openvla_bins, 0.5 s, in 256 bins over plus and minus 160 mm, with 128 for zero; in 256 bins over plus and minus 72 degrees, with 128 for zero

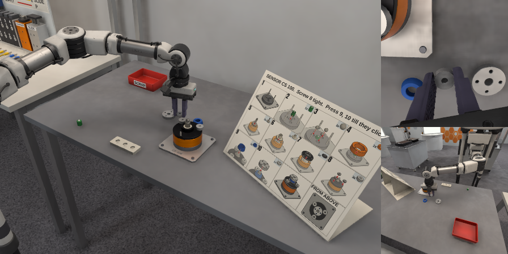R -39 -52 1210, -1 83 56, -95 -18 26, 23. Base. Camera 693, 0 -82 -57

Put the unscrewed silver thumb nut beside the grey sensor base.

128 146 142 128 128 128 30 128 128 128
